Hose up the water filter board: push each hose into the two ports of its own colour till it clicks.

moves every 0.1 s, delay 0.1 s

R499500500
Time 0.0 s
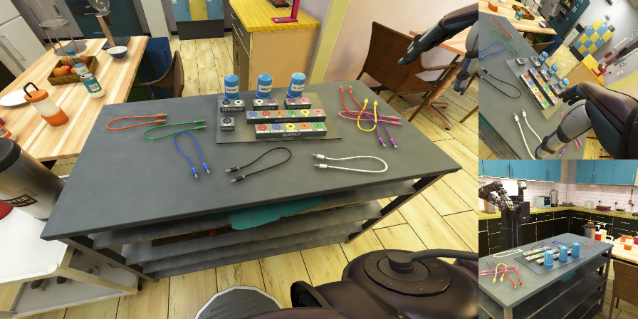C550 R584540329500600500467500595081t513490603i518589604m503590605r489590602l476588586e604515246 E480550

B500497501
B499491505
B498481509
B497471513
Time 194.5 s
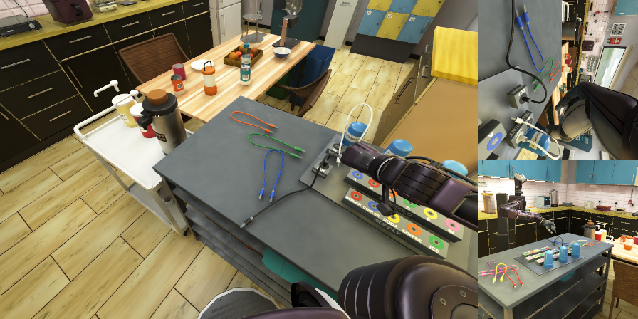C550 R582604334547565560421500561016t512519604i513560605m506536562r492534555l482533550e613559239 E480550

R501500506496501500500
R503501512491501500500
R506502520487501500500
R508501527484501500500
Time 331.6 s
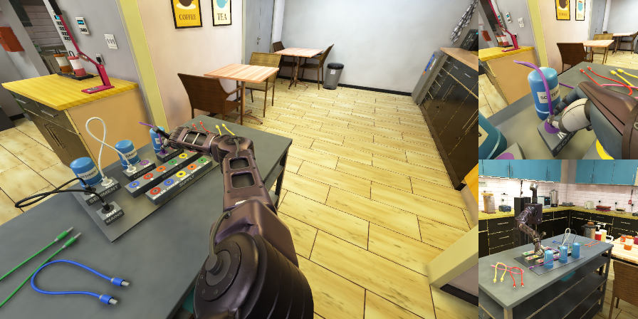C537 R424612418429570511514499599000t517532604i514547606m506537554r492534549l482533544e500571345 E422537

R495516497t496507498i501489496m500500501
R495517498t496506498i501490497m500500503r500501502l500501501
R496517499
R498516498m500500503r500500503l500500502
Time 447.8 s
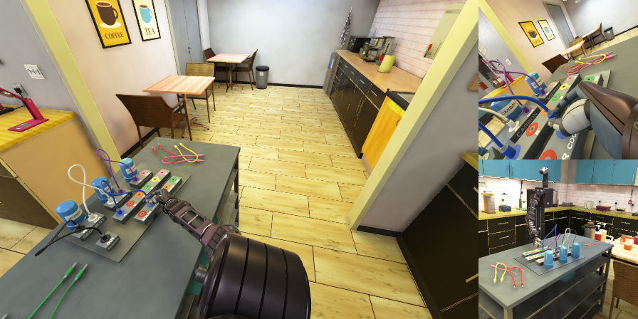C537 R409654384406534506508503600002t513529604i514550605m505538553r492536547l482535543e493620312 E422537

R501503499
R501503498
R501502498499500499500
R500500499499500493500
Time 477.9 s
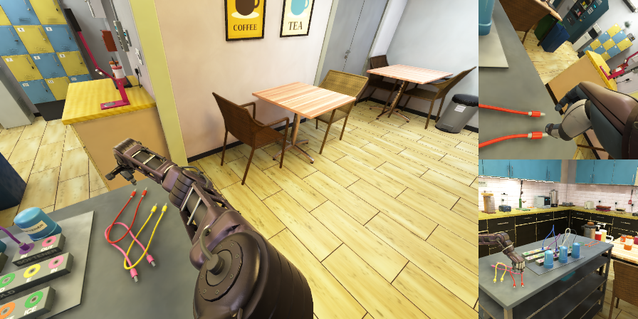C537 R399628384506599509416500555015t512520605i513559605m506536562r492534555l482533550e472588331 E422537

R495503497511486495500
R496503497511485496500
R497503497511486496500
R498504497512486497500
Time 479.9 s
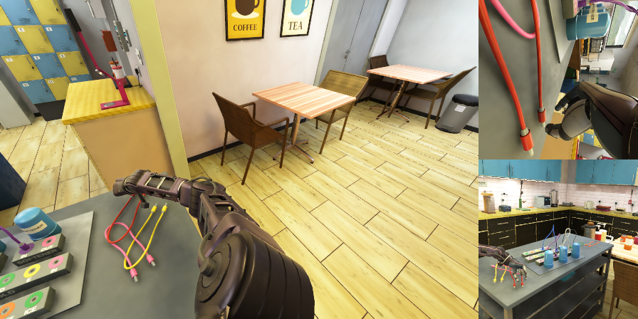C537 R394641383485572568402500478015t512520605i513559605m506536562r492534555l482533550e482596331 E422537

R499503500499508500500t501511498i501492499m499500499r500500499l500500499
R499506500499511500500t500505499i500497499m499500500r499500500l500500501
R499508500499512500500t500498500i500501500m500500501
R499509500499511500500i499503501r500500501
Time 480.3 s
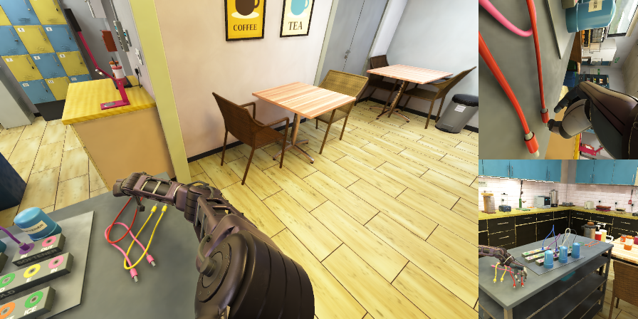C537 R394644384494573568400500490006t513527603i513554604m505536561r491534555l482533550e479598329 E422537

R499509500499509500500
R500509500t500498501
R500507499
hold
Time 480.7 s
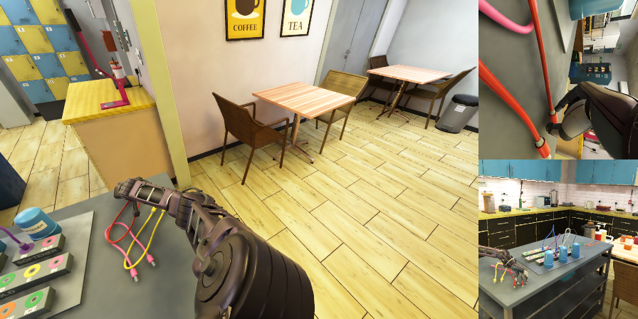C537 R394648384500574567400500501013t512521604i512557605m506536562r492534556l482533550e474600325 E422537

hold
Rt501500500
hold
Rt501506500i501494500
hold
Ri501493500
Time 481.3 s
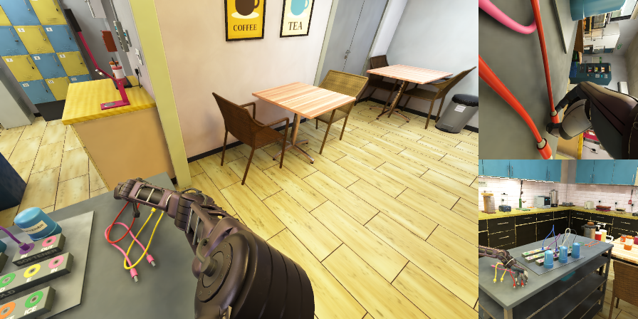C537 R394648384500574567400500501010t512523605i512556606m506536562r492534556l482533550e474600325 E422537

R501501499t501506500i501493500
Rt501505500i501492500
Rt500505499i501491499
Rt501505498i502491497
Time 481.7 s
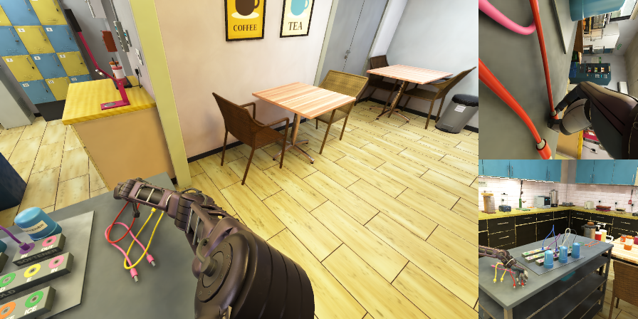C537 R394648384500574567400500501004t512528605i513552607m506536563r492534556l482533550e474600325 E422537

Rt502512496i503485494m500500498r500500498l501500498
Rt502519492i504479490m500500497
Rt502520492i504478490r500500497
Rm500500497l501500498
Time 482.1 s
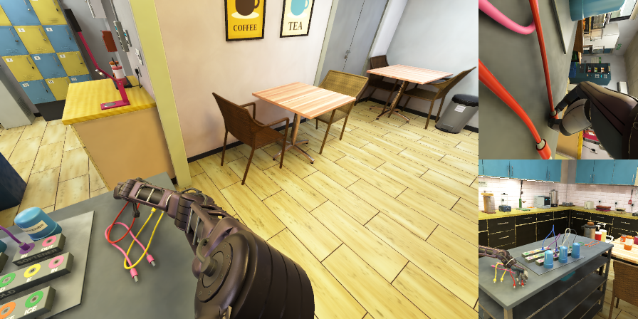C537 R394648384500574567400499500002t513529604i513550606m506536560r492534554l482533549e474600325 E422537

R501498499m500500497r500500498
R502493499r500500498l500500498
R501487499t502516494i502481492m500500497r500500498l500500498
R501483499t502510497i501487496r500500498
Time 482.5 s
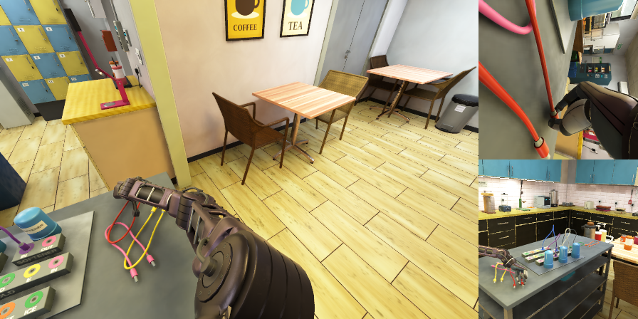C537 R394646384500574567400500501001t512530604i514550606m506536557r492533552l483533547e475600326 E422537

R501487498t502508498i502489497m500500497r500500498l500500498
Rr500500498
Rt501510497m500500498r500501498l500501498
Rm500501498
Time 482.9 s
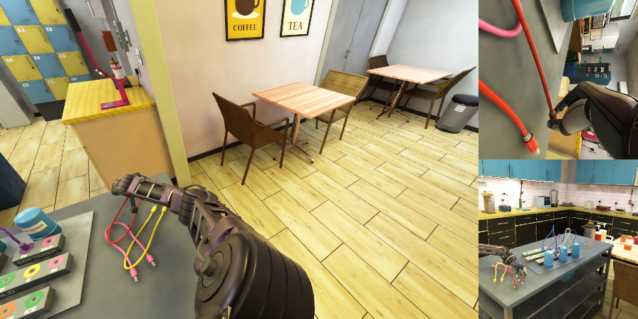C537 R394642384500574567400500501003t513528605i513550606m506537554r492533549l482533544e476599327 E422537

R500499499t501512496i502488496
Rt502514495i502486495r499501499l500501499
hold
hold
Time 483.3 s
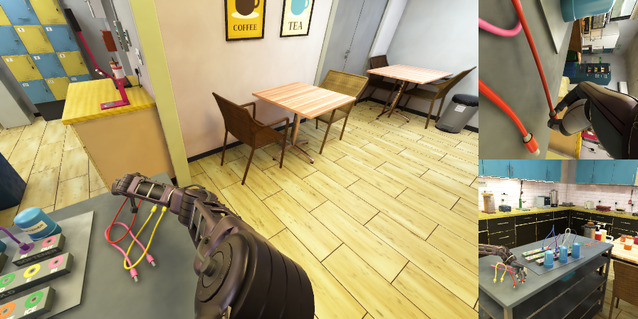C537 R394642384500574567400500501003t513528604i513550606m506538553r492535548l482534543e476599327 E422537

R502498497r500501499l500501500
R507492490
R515486481500501500500
R523482470499503503500
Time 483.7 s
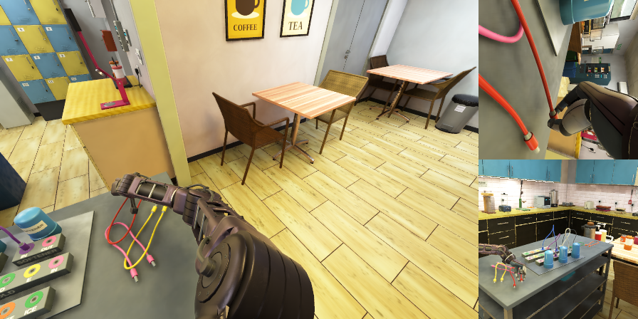C537 R397640380501574567400500501003t513529604i513550606m506538553r491536547l482535543e482600329 E422537

R529482463497506506500t502517494i503483493
R527485465492506506500t502519493i504480492
R521488473487504505500t502522491i504478490r500501500
R516491481484502505500t503525489i505475488
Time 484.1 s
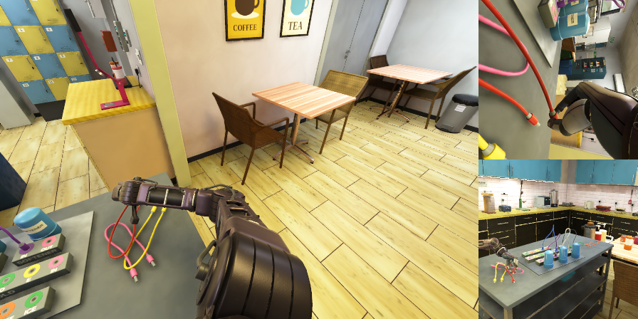C537 R406634368499579562401493508002t513529604i513550606m506538553r492536547l482535543e494602331 E422537

R513493485482502504500t503527487i505473486
R512494487481502504500t504528487i506472485
R511494487481501504500t503521492i504479491r500500499e515488508
R511494487481501504500t502513496i502486495l500500499
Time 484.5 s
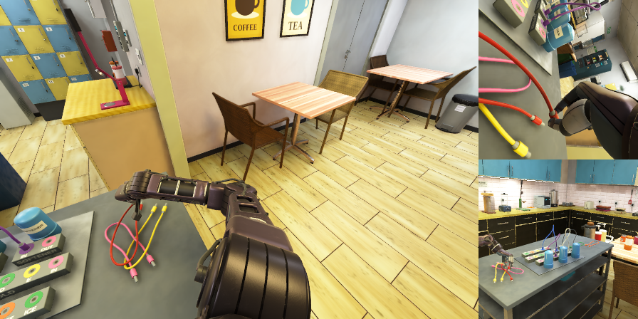C537 R411632361495592539401489513002t512529604i513549606m506538553r492536547l482535543e502600333 E422537

R511493487481501504500t502515495i503485494
R511493487481501504500t502514496i503486495
R511493487481501504500t502514495i502486495
R511493487481501504500
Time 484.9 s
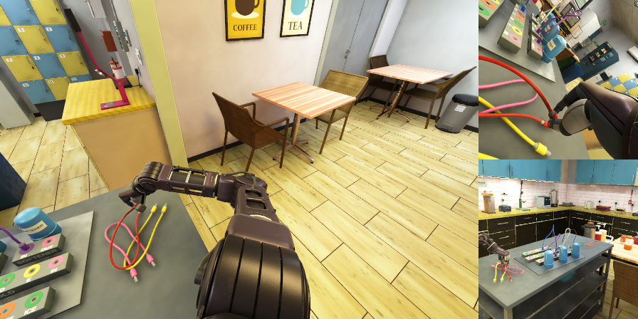C537 R416629355489599513402487518003t512528605i514550606m506538553r492536546l481535542e508595336 E422537

R511493487482501504500
R511493487482502505500
R511492487481502505500
R510491487481501505500
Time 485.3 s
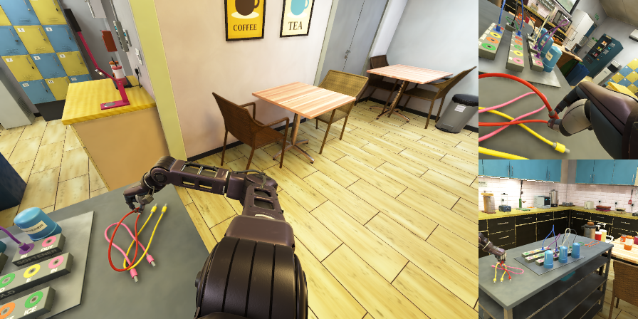C537 R420627349482597486404485524003t513528604i513550606m506538553r492536546l481535542e515594335 E422537

R509491487482501505500
R508490488482501505500
R506487490482501505500
R502485494482502505500
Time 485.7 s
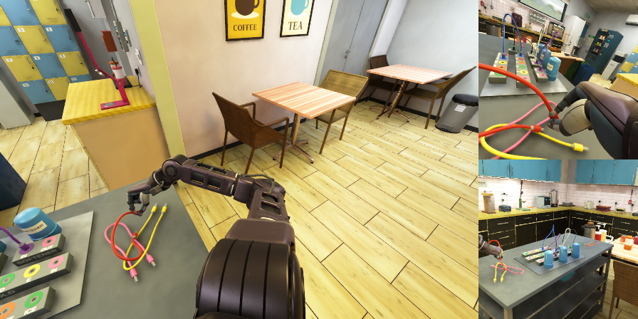C537 R424622343474588461406485529003t512528604i513550606m506538553r492536546l481535542e519597333 E422537

R498485497482502505500
R495485501481502506500
R492485504482502506500
R491486506482502506500
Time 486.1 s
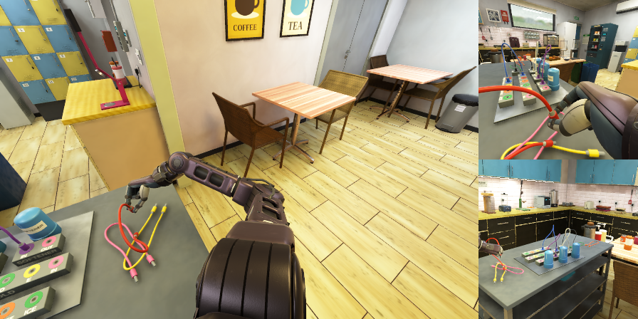C537 R422615342465573441408485536003t512528604i513550606m506538553r492536546l481535542e518600331 E422537

R490486506483502506500
R487481508486505505500
R483474510489507503500
R478466513494510500500
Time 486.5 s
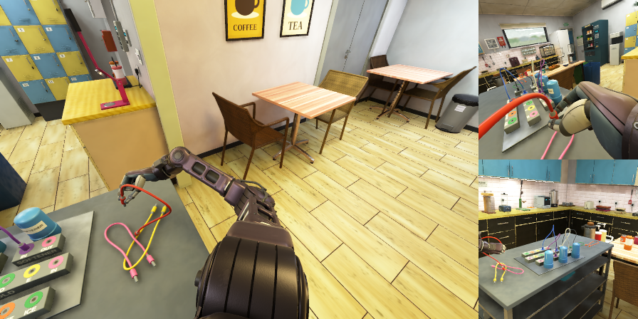C537 R416606346455553428412488546003t512528604i513550606m506538553r492536546l481535542e511601332 E422537

R474460515498513497500
R472457515501514496500t504516495i503485494l500500501
R471456514501514495500t504518493i503482492
R471456506501513493500t505521492i504479491
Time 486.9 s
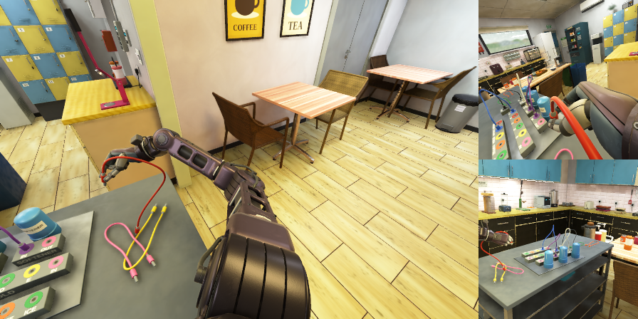C537 R406591352447554435420492559003t512528604i514550606m506538553r492536546l481535542e506593337 E422537

R472456496501513493500t504524490i504477490
R477464477501513493500t505527488i505475488
R483474461501512494500t505529486i506473486
R491485458501510497500
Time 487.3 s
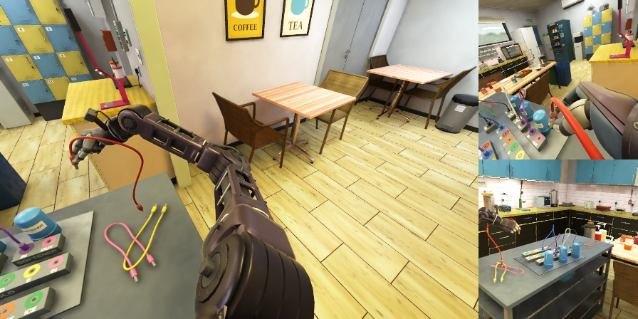C537 R395575348442560446432499573002t512529604i514549606m506538553r492536546l481535543e497581341 E422537

R497492464500508499500
R500497479500505500500t505528487
R500499492t504521492i504479491
Rt503513495i502487495
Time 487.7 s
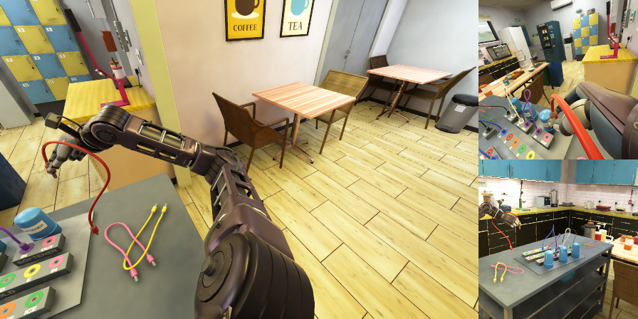C537 R393572337437562453440500580002t512529604i513549606m506538553r492536546l481535543e493580341 E422537

Rt503514495
hold
hold
R500500498
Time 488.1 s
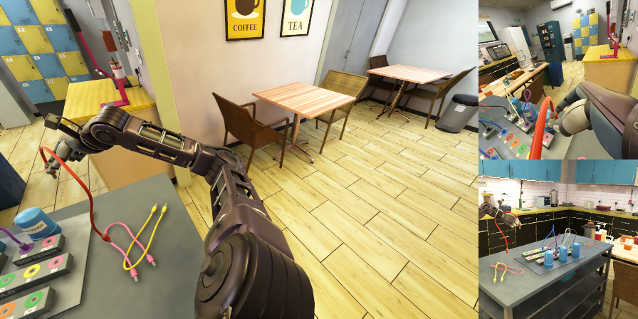C537 R393572337437562452439500580003t513528604i513550606m506538553r492536546l481535543e493580341 E422537

R500500497
hold
hold
R500499499
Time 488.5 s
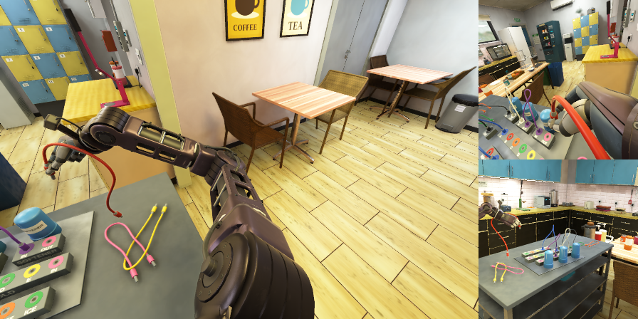C537 R393572336437562452439500579003t513528604i513550606m506538553r492536546l481535543e493580341 E422537

hold
hold
hold
hold
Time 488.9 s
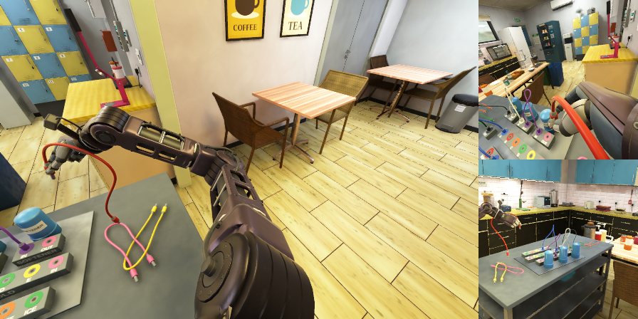C537 R393572336437562452439500579003t513528604i513550606m506538553r492536546l481535543e493580341 E422537

hold
hold
hold
hold
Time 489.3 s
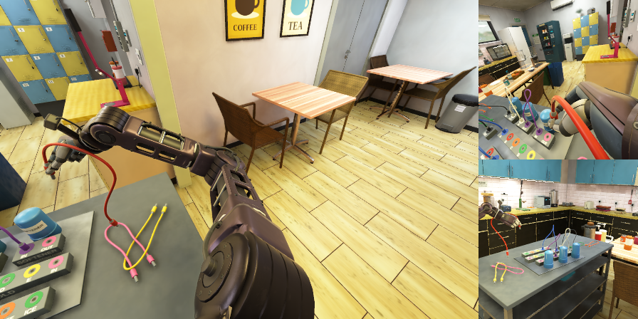C537 R393572336437562452439500579003t513528604i513550606m506538553r492536546l481535543e493580341 E422537

hold
hold
hold
hold
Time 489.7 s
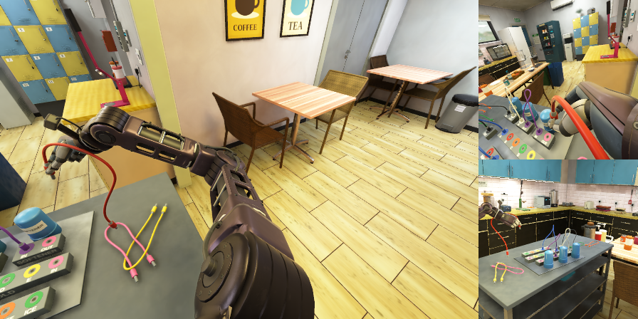C537 R393572336437562452439500579003t513528604i513550606m506538553r492536546l481535543e493580341 E422537

hold
B503502505
B510507519
B518515536
